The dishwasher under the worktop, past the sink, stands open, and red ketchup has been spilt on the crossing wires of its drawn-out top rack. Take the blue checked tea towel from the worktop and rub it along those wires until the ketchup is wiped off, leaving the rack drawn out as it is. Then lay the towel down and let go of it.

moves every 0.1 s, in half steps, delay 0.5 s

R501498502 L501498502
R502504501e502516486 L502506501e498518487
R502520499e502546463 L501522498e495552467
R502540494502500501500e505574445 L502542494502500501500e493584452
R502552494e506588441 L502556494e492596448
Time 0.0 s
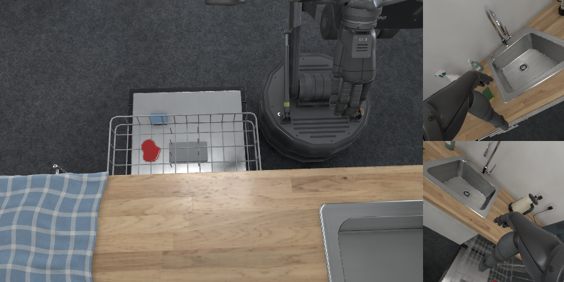C570 R574667342500600500504500400096t515488623i521606624m504606625r487607622l472604602e512656399 L674656311500600500496500600096t515512623i521394624m504394625r487393622l472396602e728646377

R501554498e507588446 L503558497e491596452
R503550503e508580450 L501548502e488588455
R503540505e508570457 L500538506e488574461
R502536507e509560461 L502536509e490562468
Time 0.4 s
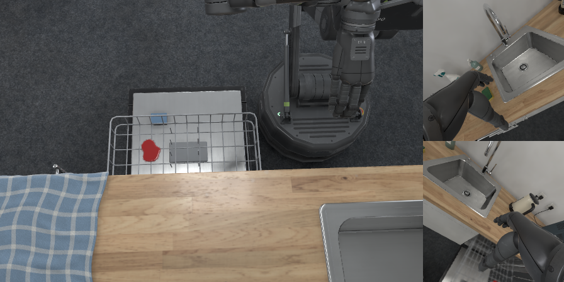C570 R574670342500600500504500400096t515488623i521606624m504606625r487607622l472604602e512660396 L674659310500600500496500600096t515512623i521394624m504394625r487393622l472396602e728651374

R502530509e505548474 L502530509e498546479
R502516509500500500500e504530485 L502512509e497524489
R502500509498500499500 L501496511498500499500
R502492507
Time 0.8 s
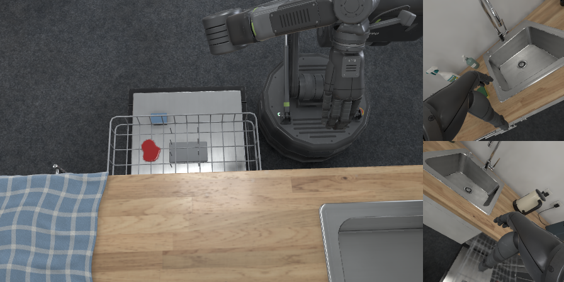C570 R574682340500600501504501400096t515488623i521606624m504606625r487607622l472604602e513679385 L674671309500600501496499600096t515512623i521394624m504394625r487393622l472396602e726671363

hold
hold
hold
R479504494501506498500t500501501i500499501m500498500r500498500l500499501e487506517
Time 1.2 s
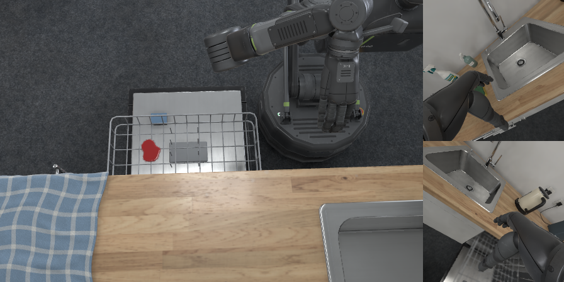C570 R574688341501600501504501400096t515488623i521606624m504606625r487607622l472604602e514689379 L674677310500600501496499600096t515512623i521394624m504394625r487393622l472396602e725681359

R455504491499514496500t500507501i500493501m500493500r500493500l500495503e471508542 L502500501
R431506488498522493500t500509501i500488501m500488500r500488500l500492504e461512562
R417508485496526491500t500508501i500493501m500488500r500489500l501492504e462518566
R406510481495530488500t500506500i500495500m500495500r500495500l500498501e463532562
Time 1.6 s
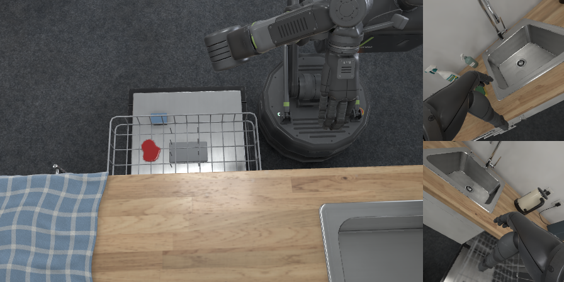C570 R574687342501600500504500400096t515488623i521606624m504606625r487607622l472604602e514689379 L674675311500600500496500600096t515512623i521394624m504394625r487393622l472396602e725681359

R400510480495532488500t500501500i500500499m500501500r500497500l500498501e471536552
R396512478495532488500t500510501i500495500m500498500l500498501e477536545
R398510479493532490500t500503500i500499500m500498500
R400510480492532491500t500509501i500495501
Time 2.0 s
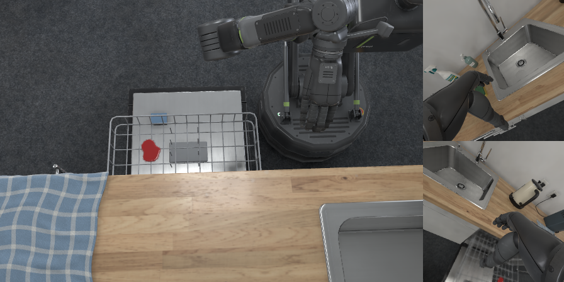C570 R564688340504600499492499400086t515496624i521596626m504597625r488597622l472598606e509690387 L674676311500600500496500600096t515512623i521394624m504394625r487393622l472396602e726681359

R399510481492532491500t500498499i500501500
R398512479490532491500i500501500
R400512480490532491500
R400512480490534493500t500498500
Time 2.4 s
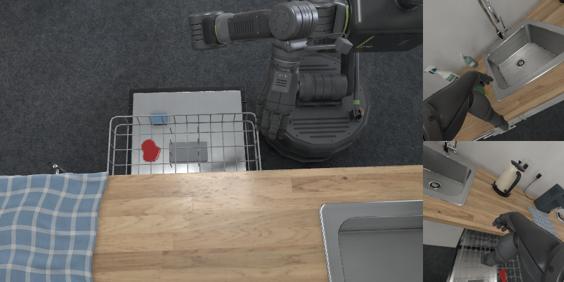C570 R542691334513599494470498405075t515503625i521592625m504593625r488593622l472595607e503697399 L673676311500600500496500600096t515512623i521394624m504394625r487393622l472396602e726681359

R398512479490534493500
R400512480490532493500
R402512480489532495500
R402512480487532496500
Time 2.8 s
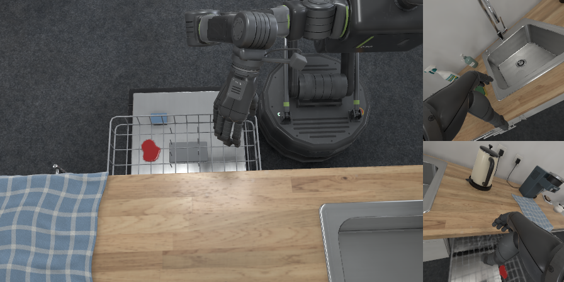C570 R520693329518597484449496414074t515503624i521592626m504592625r488592622l472594607e500703406 L673676311500600500496500600096t515512623i521394624m504394625r487393622l472396602e726681359

R400514480487532496500
R400514480487532496500
R402514478487532496500
R402514478486532498500
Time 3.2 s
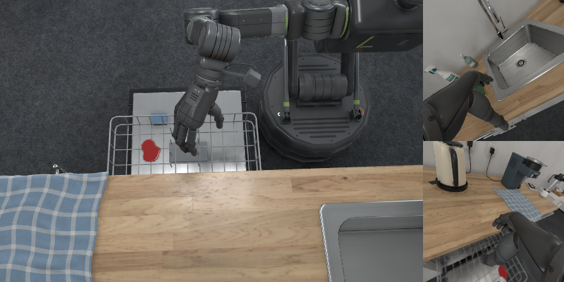C570 R499696324519595474429494429075t515502624i521592626m504592625r488592622l472594607e499707410 L673676311500600500496500600096t515512623i521394624m504394625r487393622l472396602e726681359

R402514478486532498500
R405516477485532500500
R405518477487532501500
R405518477487532501500e508488465
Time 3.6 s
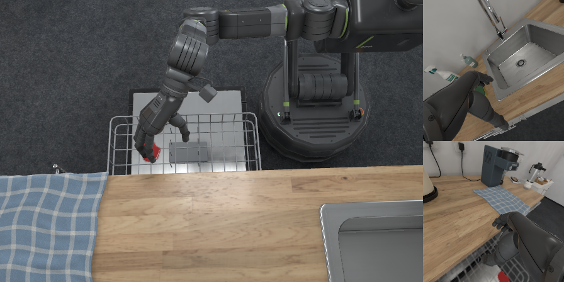C570 R480700319515592463417492445075t515502624i521592626m504592625r488592622l472594607e499708411 L673676311500600500496500600096t515512623i521394624m504394625r487393622l472396602e726681359

R407520475487532502500e507486460
R415520478486528504500e510488457
R425520478489524503500e514490452
R441518481489520501500
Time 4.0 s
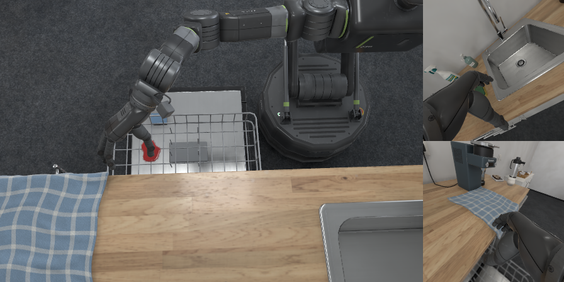C570 R455704314506587451405490470075t515502624i521592626m504592625r488592622l472594607e499708408 L673676311500600500496500600096t515512623i521394624m504394625r487393622l472396602e726681359

R454514485491516502500
R470510489495512503500
R483508495497508503500
hold
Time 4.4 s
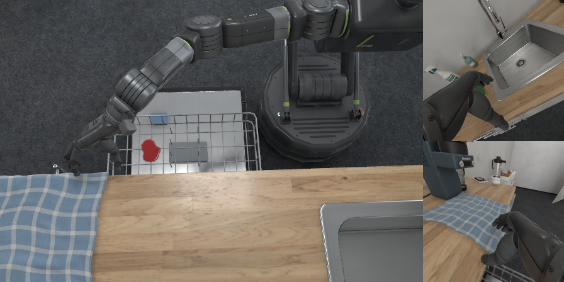C570 R435709309495583444401488491075t515502624i521592626m504592625r488592622l472594607e501706401 L674676311500600500496500600096t515512623i521394624m504394625r487393622l472396602e726681359

hold
hold
hold
hold
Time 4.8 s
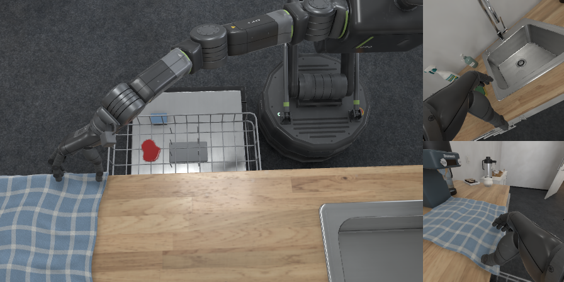C570 R425713305488580441401487502075t515502624i521592626m504592625r488592622l472594607e504704392 L673676311500600500496500600096t515512623i521394624m504394625r487393622l472396602e726681359

hold
R504494501
R506492502
hold
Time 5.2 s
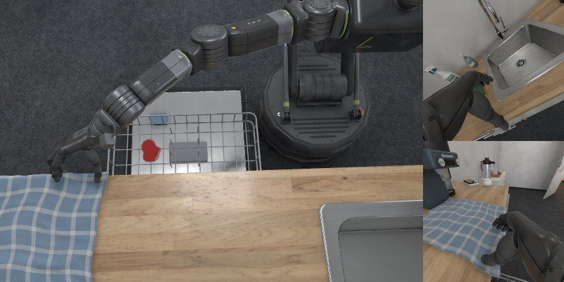C570 R425714305487580441401486503075t515502624i521592626m504592625r488592622l472594607e504704391 L674676311500600500496500600096t515512623i521394624m504394625r487393622l472396602e726681359

hold
hold
R501498502
R502502501
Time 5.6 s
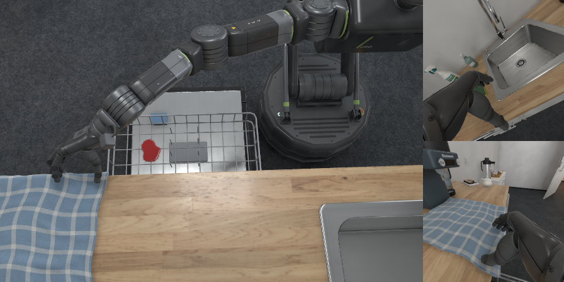C570 R425714305487580441401486503075t515502624i521592626m504592625r488592622l472594607e504704391 L673676311500600500496500600096t515512623i521394624m504394625r487393622l472396602e726681359

R502504499
R502506499
R500506500
R500506500
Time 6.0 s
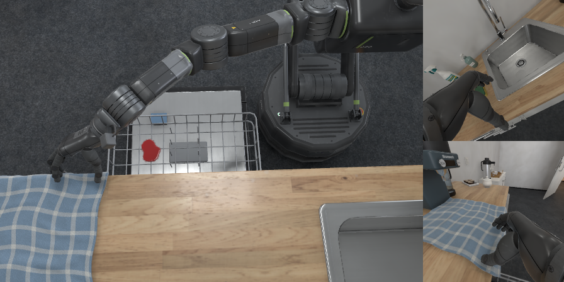C570 R425713305487580441401486503075t515502624i521592626m504592625r488592622l472594607e504704391 L673676311500600500496500600096t515512623i521394624m504394625r487393622l472396602e726681359

R502506501
R502506501
R501508502
R503508503
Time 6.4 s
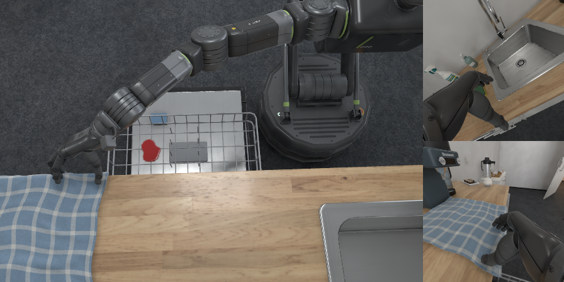C570 R425715304487580441401486503075t515502624i521592626m504592625r488592622l472594607e504704391 L673676311500600500496500600096t515512623i521394624m504394625r487393622l472396602e726681359

R503508503
R503508503
R501508502
R501508502
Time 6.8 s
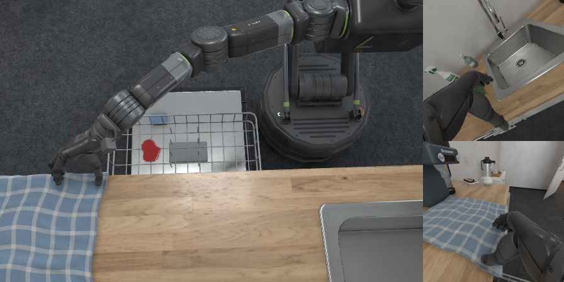C570 R424717304487580441401486503075t515502624i521592626m504592625r488592622l472594607e504705391 L673676311500600500496500600096t515512623i521394624m504394625r487393622l472396602e726681359

R501510502
R501498502
Rt497500500
hold
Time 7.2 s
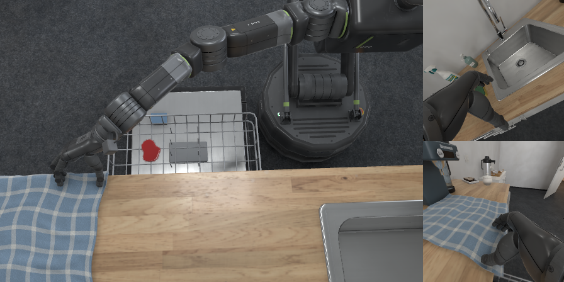C570 R425719304487580441401486503075t515502624i521592626m504592625r488592622l472594607e504706392 L673676311500600500496500600096t515512623i521394624m504394625r487393622l472396602e726681359

Rt497500500
Rt497500500
hold
Rt497500500
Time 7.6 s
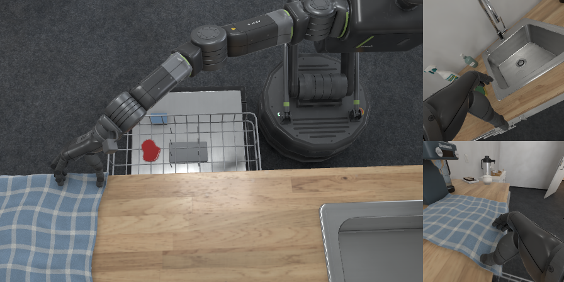C570 R424720304487580441401487503075t517502624i521592626m504592625r488593622l472594607e504706392 L674676311500600500496500600096t515512623i521394624m504394625r487393622l472396602e726681359

Rt497501500i500499500m500498500r500498500l500498501
Rt499504500i500496500m500495500r500495500l500496502
Rl500495502
R501500502t499504500i500496500m500495500r500495500
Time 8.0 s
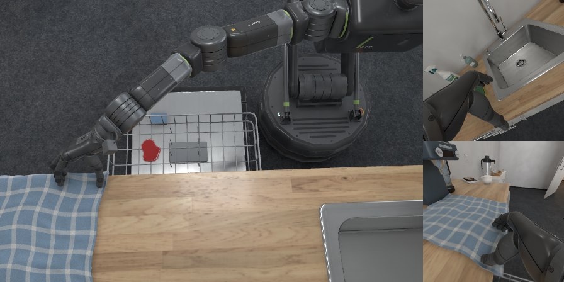C570 R424720304487580441401486503075t516502625i521592626m504592625r487592622l472594607e504706392 L674676311500600500496500600096t515512623i521394624m504394625r487393622l472396602e726681359

R501502502t499504500i500496500m500495500r500495500l500495500
Rt499504500i500496500m500495500r500495500
Rt499504500i500496500m500495500r500495500l500497500
Rt499504500i500496500m500495500r500495500l500495500
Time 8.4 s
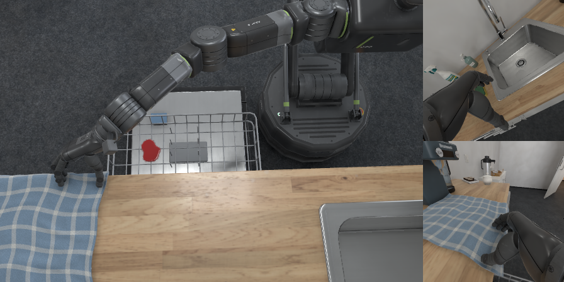C570 R425720304487580441401486503071t516504625i521590626m504589625r488590621l472591609e504706392 L674676311500600500496500600096t515512623i521394624m504394625r487393622l472396602e726681359

Rt499504500i500496500m500495500r500495500
R503502503t498504500i500495500m500495500r500495500l500496500
Rt498504500i500495500m500495500r499495500l500496500
Rt499504500i500495500m500495500l500496500
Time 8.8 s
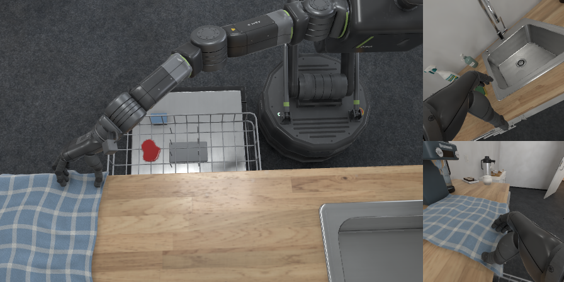C570 R424720304487579441401486503062t516507625i521585626m504583625r488587621l472585609e504706392 L674676311500600500496500600096t515512623i521394624m504394625r487393622l472396602e726681359

Rt499504500i500495500m500495500r499495500l500496500
Rt499504500i500495500m500495500r500495501l500496500
Rt499505500i500494500m500495500l500496500
Rt499505500i500494500m500495500r500495500l500496500
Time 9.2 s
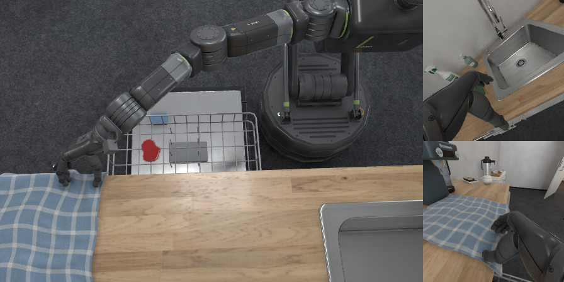C570 R424720304487579441401486503052t516511625i521579626m504577625r488584621l472580609e504707392 L674676311500600500496500600096t515512623i521394624m504394625r487393622l472396602e726681359

Rt499505500i500494500m500494500l500495500
Rt499505500i500494500m500494500r500495500l500495500
Rt499506500i500494500m500494500l500495500
Rt499506500i500494500m500494500r499495500l500494500
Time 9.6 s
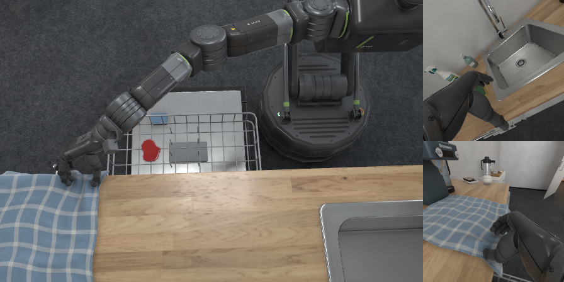C570 R424720305487579441401486503042t516516625i521573626m504571626r488582621l472574609e504707392 L674676311500600500496500600096t515512623i521394624m504394625r487393622l472396602e726681359

R502500499t499506499i500494499m500493499l500494500
Rt500506500i500494500m500493499r499495500l500494500
R504502499t500506500i500495500m500493499r500495500l501494500
Ri500495500m500494499l501494500
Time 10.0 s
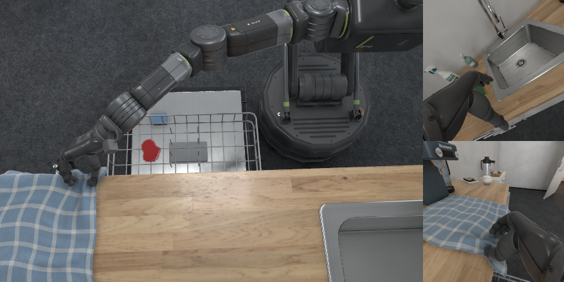C570 R424720305487580441401486503029t516521625i521565626m504566626r488580621l472569609e504707392 L674676311500600500496500600096t515512623i521394624m504394625r487393622l472396602e726681359

Rt500506500i500494500m500494500r500496500l500494500
R504500499t500506500i500494500m500494500r500496500l500494500
Rt500506499i500494499m500493499r500496501l500494500
R502502499t500507499i500494498m500492498r500496501l500494500
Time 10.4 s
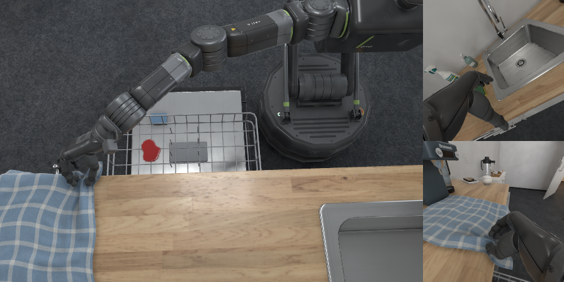C570 R424720305487580441401485503016t515528625i521558626m504559626r487577621l472561609e504706392 L674676311500600500496500600096t515512623i521394624m504394625r487393622l472396602e726681359

Rt500508499m500497498r500496500
R504502499t501514496i499493497m500495497r500491500
R504502499t502527489i498486494m500491495r500487500
Rt504537481i497479490m501487493r500485499
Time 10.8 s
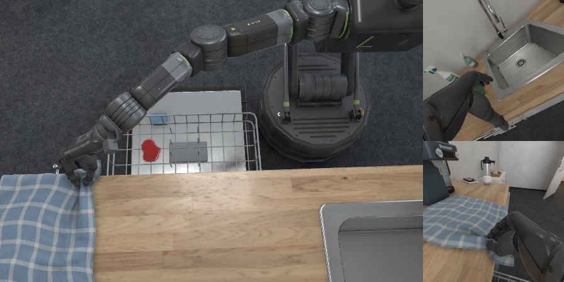C570 R424719305487580441401486503006t515533625i521553626m504555627r488573621l472554610e504706392 L674676311500600500496500600096t515512623i521394624m504394625r487393622l472396602e726681359

Rr500495499
R502504499499500498500i499479490r500496499
Rr500497499
Rm500487494r500499500
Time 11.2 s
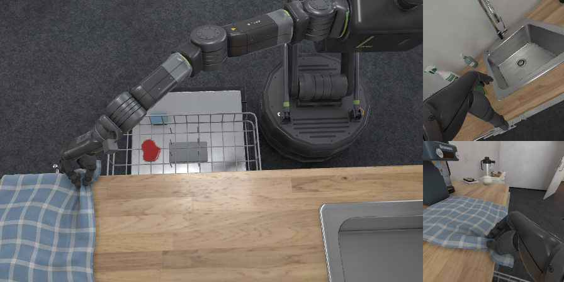C570 R424719305487580441401485503003t515535625i521551626m504554626r488567621l472549610e504706392 L674676311500600500496500600096t515512623i521394624m504394625r487393622l472396602e726681359

Rt505535482i497479490r500499500
Rr500499500
R504502499t505535482i497478489
Rt505536482m503488494
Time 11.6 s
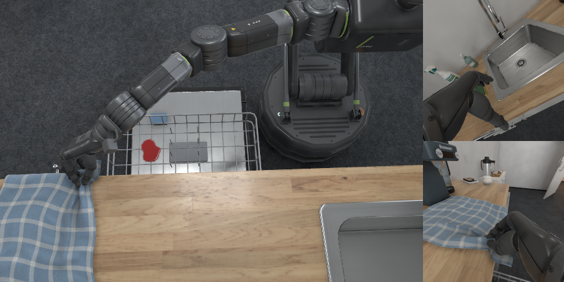C570 R424719305487580441401486503000t515537624i522550626m505553626r488559620l472548610e504706392 L674676311500600500496500600096t515512623i521394624m504394625r487393622l472396602e726681359

hold
hold
R505488504
R509476505
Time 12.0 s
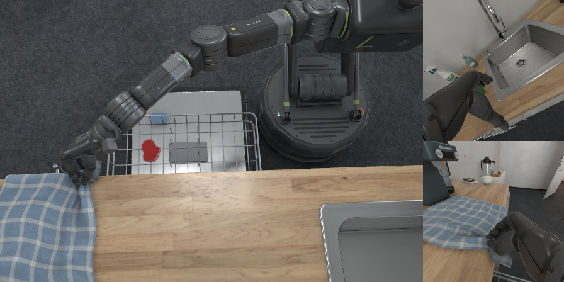C570 R424719305487579441401486503000t515537624i522550626m502551626r488558620l472548610e504706392 L674676311500600500496500600096t515512623i521394624m504394625r487393622l472396602e726681359

R514456510500500500500r500499500
R517438521504498499500r500499500
R522422538509496498500
R529416550514492496500r500499500 L503498503
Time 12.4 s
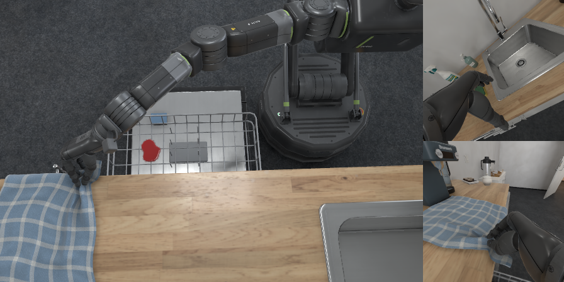C570 R424719305487579441401486503000t515537624i522550626m502551626r488558620l472548610e504706392 L674676311500600500496500600096t515512623i521394624m504394625r487393622l472396602e726681359

R532424563518490495500r501498500
R532434570524488496500
R533444580528484496500
R536456585533482495500r500498499
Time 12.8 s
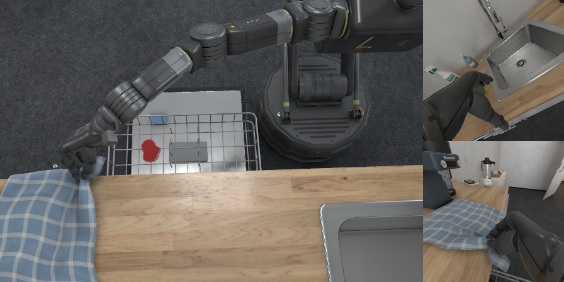C570 R427710307488581442401487502000t515537624i522550626m502551626r487558620l472548610e504704393 L673676311500600500496500600096t515512623i521394624m504394625r487393622l472396602e726681359

R537474590534482497500
R537492588534480499500
R538514586534480499500
R539532580532482499500
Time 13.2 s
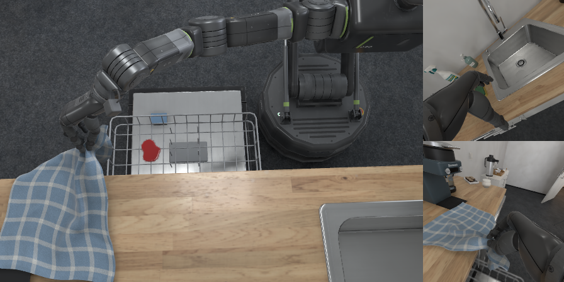C570 R433695321494589454401490493000t515537624i522550626m502551626r488557621l472548610e503699396 L674676311500600500496500600096t515512623i521394624m504394625r487393622l472396602e726681359

R537546567527484499500
R534554556523486500500
R529550544518490501500
R524544534515492500500
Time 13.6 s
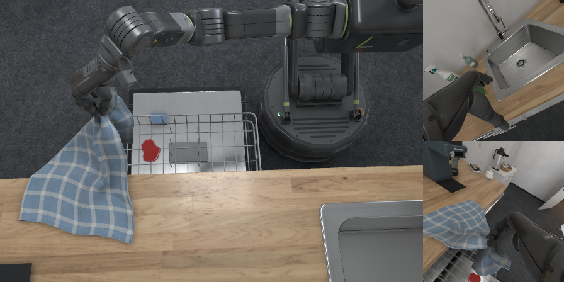C570 R440692340500597475403494477000t515537624i522550626m502550626r488556620l472548610e502698402 L674676311500600500496500600096t515512623i521394624m504394625r487393622l472396602e726681359

R518536524511494499500
R512526516506496500500
R508512509
R503502505
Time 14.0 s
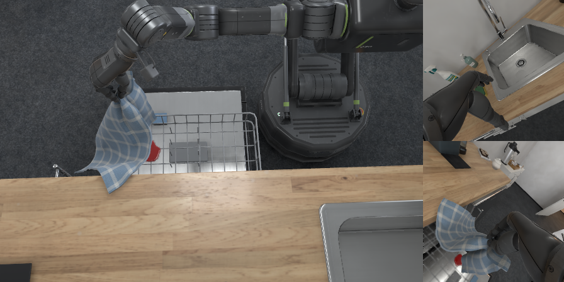C570 R447702354501600493406498467000t515538624i522550626m502550626r488556620l472548610e498707413 L674676311500600500496500600096t515512623i521394624m504394625r487393622l472396602e726681359

hold
hold
hold
R504496501500498500500
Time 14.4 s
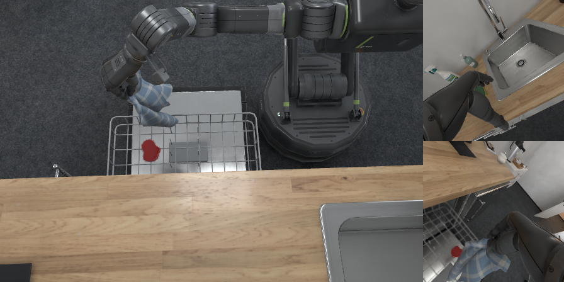C570 R450709359500600500407500463000t515538624i522550626m502550626r488556620l472548610e498713420 L674676311500600500496500600096t515512623i521394624m504394625r487393622l472396602e726681359

hold
hold
R501496502
hold
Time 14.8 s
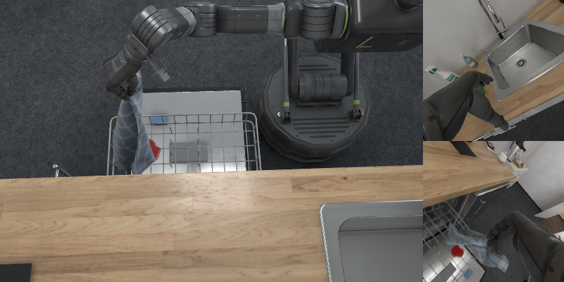C570 R450709359501600500407500463000t515538624i522550626m502550626r488556620l472548610e498713421 L674676311500600500496500600096t515512623i521394624m504394625r487393622l472396602e726681359

hold
hold
hold
hold
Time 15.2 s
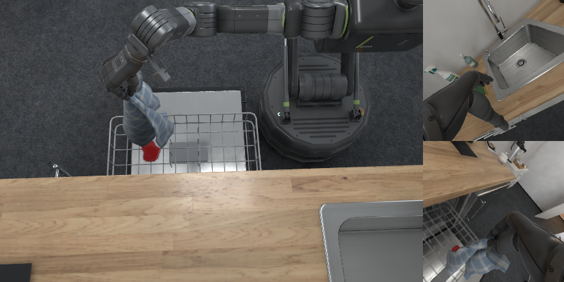C570 R451709359501600500407500462000t515538624i522550626m502550626r488556620l472548610e498713421 L674676311500600500496500600096t515512623i521394624m504394625r487393622l472396602e726681359

hold
hold
hold
hold
